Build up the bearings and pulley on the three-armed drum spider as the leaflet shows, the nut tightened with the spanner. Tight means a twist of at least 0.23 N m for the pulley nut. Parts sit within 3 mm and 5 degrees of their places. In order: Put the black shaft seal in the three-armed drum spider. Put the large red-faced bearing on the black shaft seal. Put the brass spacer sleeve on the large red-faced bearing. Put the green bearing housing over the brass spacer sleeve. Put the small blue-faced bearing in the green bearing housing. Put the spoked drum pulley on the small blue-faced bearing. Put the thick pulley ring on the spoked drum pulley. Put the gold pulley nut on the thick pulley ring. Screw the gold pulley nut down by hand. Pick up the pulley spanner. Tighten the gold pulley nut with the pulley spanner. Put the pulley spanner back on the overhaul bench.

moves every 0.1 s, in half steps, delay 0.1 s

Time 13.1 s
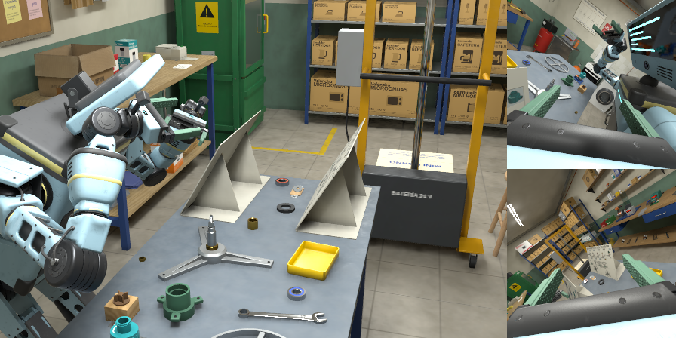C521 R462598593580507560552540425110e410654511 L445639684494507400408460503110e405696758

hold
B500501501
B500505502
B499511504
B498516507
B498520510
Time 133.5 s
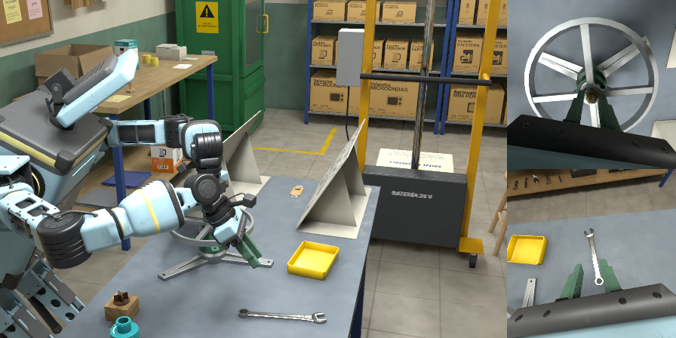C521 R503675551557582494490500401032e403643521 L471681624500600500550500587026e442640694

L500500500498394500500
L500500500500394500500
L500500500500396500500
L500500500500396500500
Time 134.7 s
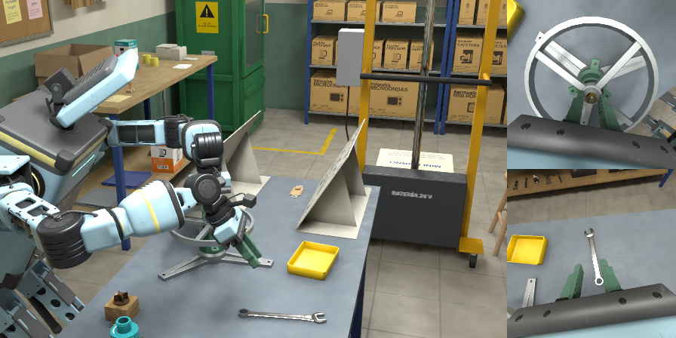C521 R503675551557582494490500401032e403643521 L471681624500600500404500473026e442640694

L500500500498396500500
L500500500498396500500
L500500500500394500500
L500500500500394500500
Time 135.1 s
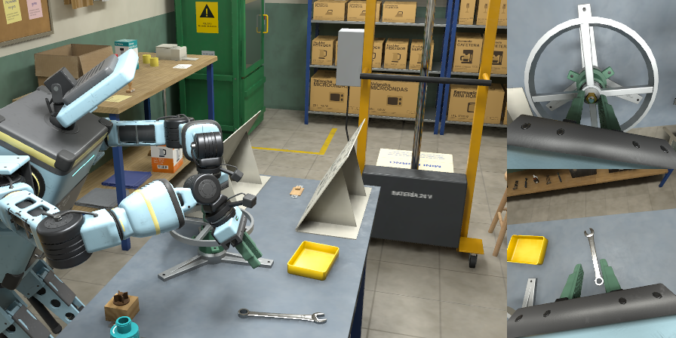C521 R503675551557582494490500401032e403643521 L471681624500600499451500413026e442640694

L500500500500396500500
L500500500500396500500
L500500500500396500500
L500500500500396500500
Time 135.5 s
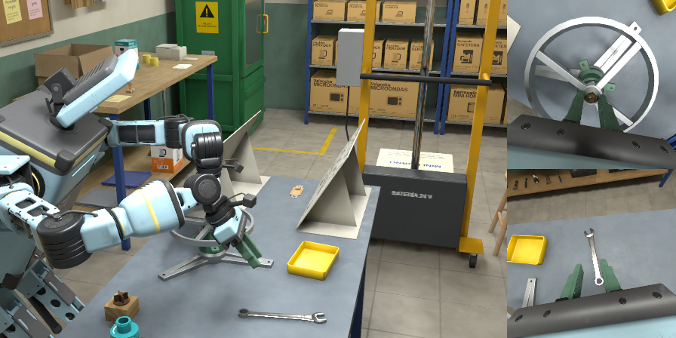C521 R503675551557582494490500401032e403643521 L471681624500600500527500404026e442640694

L500500500500396500500
L500500500500400500500
L500500500500426500500
L500500500500454500500
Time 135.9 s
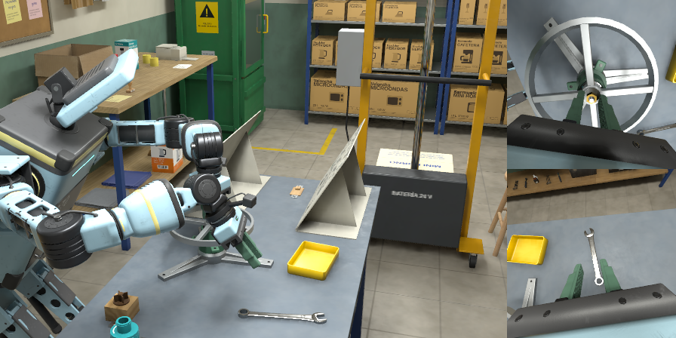C521 R503675551557582494490500401032e403643521 L471681624500600500585500448026e442640694

L500500500500478500500
hold
hold
L500500500500502500474
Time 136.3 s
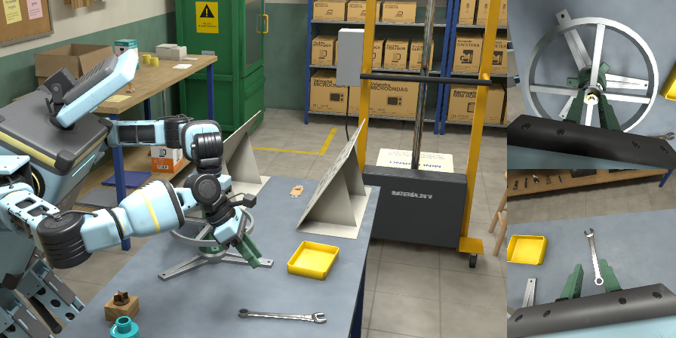C521 R503675551557582494490500401032e403643521 L471681624500600500592500460026e442640694

hold
hold
hold
L500500500500508500500
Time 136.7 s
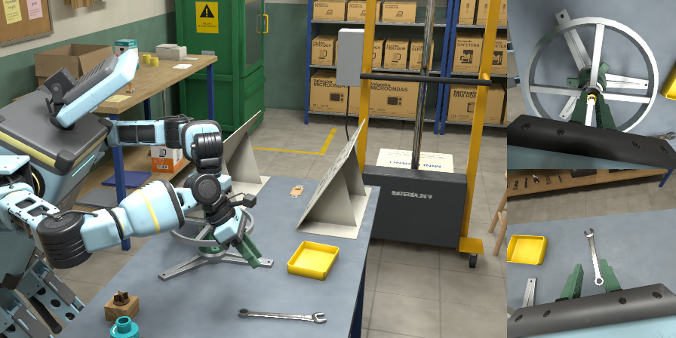C521 R503675551557582494490500401032e403643521 L471681624500600500592500460016e442640694

L500500500500546500500
L500500500500586500500
L500500500500606500500
L500500500500610500500
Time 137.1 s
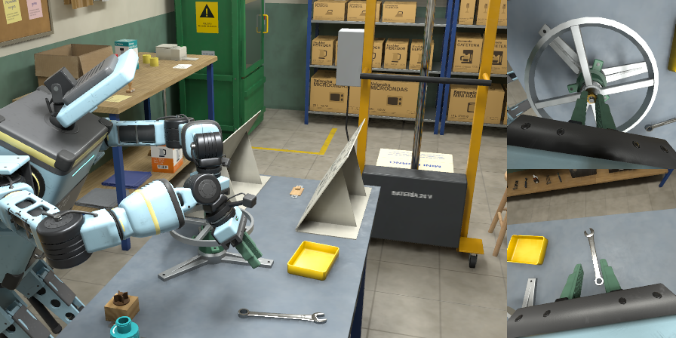C521 R503675551557582494490500401032e403643521 L471681624500600500566500425016e442640694

L500500500500610500500
L500500500500610500500
L500500500502610500500
L500500500502612500500
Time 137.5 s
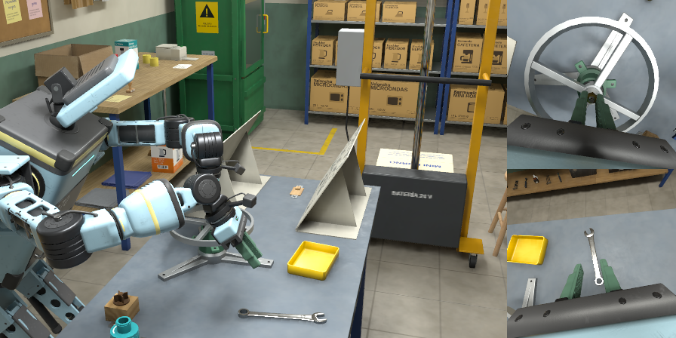C521 R503675551557582494490500401032e403643521 L471681624500600500489500401016e442640694

L500500500500612500500
L500500500500610500500
L500500500500610500500
L500500498500610500500
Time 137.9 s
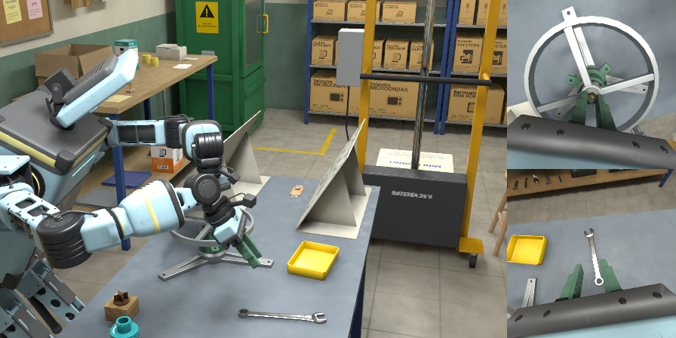C521 R503675551557582494490500401032e403643521 L471681624500600500419500441016e442640694

L500500498500610498500
L500500498500610498500
L500500500500612498500
L500500500500612500500
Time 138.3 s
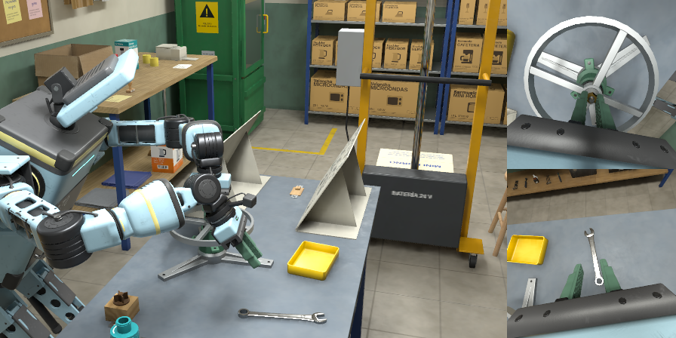C521 R503675551557582494490500401032e403643521 L471681624500600500402500520016e442640694

L498500500500610500500
L498500498500610500500
L498500498500610500500
L498500500500610498500
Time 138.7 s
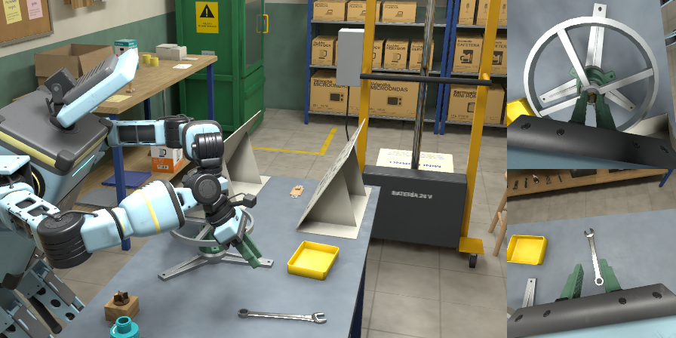C521 R503675551557582494490500401032e403643521 L471681624500600500449500586016e442640694

L498500500500612500500
L498500500500612500500
L498500500500610500500
L498500500500606500500
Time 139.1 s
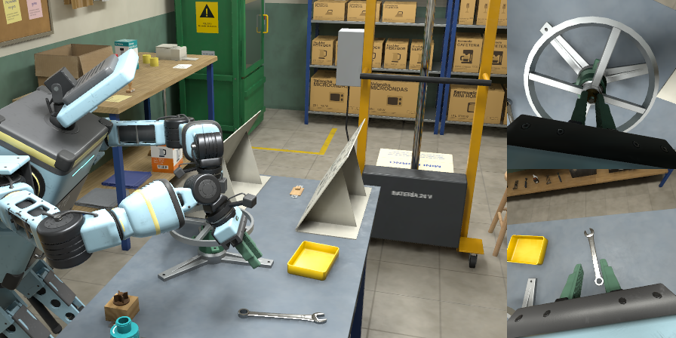C521 R503675551557582494490500401032e403643521 L471682624500600500529500596016e442640694

L498500500500592500500
L498500500502572500500
L498500500500540500500
L498500500500514500500
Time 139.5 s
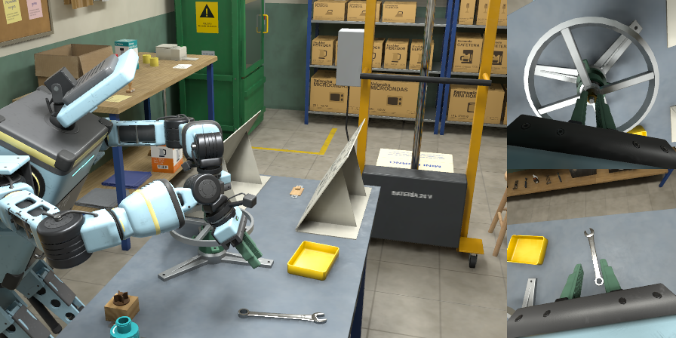C521 R503675551557582494490500401032e403643521 L471682624500600500579500561016e442640694

hold
hold
L498500500500498500510
hold
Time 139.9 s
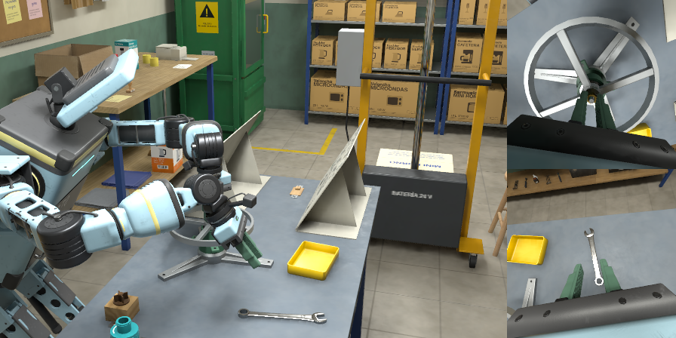C521 R503675551557582494490500401032e403643521 L471682624500600500581500559016e442640694

hold
hold
L502500500500492500500
L502500500500456500500
